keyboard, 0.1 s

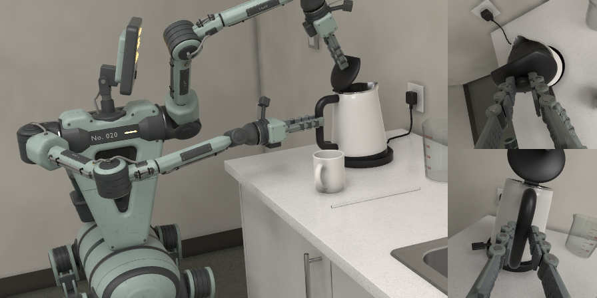R 210 500 1883, 90 0 43, 43 0 -90, 22. L 291 341 1917, 38 85 35, 23 28 -93, 22. Camera 642, -2 28 96, 100 8 0

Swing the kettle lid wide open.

R> x22 L> a6 r1 s3 i1 q1 x22
